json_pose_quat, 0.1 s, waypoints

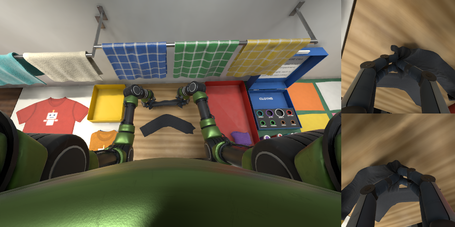R 522 -84 81, 0 0 -100, -42 -91 0, 0, tips 0 -6 142, 12 7 145, -12 7 145. L 502 151 80, 0 0 -100, 50 -87 -1, 0, tips 0 7 142, 12 -8 145, -12 -10 145. Base. Head 0 69. Camera 90 0 956, 36 0 -93, 0 -100 0
{"right": {"position": [0.522, -0.084, 0.081], "rotation": [0.000, 0.976, -0.216, 0.000], "gripper": 0.000, "thumb": [0.000, -0.006, 0.142], "index": [0.012, 0.007, 0.145], "middle": [-0.012, 0.007, 0.145]}, "left": {"position": [0.502, 0.151, 0.080], "rotation": [0.002, -0.966, -0.257, 0.001], "gripper": 0.000, "thumb": [0.000, 0.007, 0.142], "index": [0.012, -0.008, 0.145], "middle": [-0.012, -0.010, 0.145]}, "base": [0.000, 0.000, 0.000], "head": [0.001, 1.199]}

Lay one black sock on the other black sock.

{"right": {"position": [0.498, -0.083, 0.105], "rotation": [0.021, 0.976, -0.216, -0.003], "thumb": [0.000, 0.005, 0.137], "index": [0.012, -0.002, 0.140], "middle": [-0.012, -0.002, 0.140]}, "left": {"position": [0.478, 0.152, 0.104], "rotation": [0.021, -0.965, -0.262, 0.007], "thumb": [0.000, -0.005, 0.137], "index": [0.012, 0.001, 0.140], "middle": [-0.012, 0.001, 0.141]}, "head": [0.002, 1.197]}
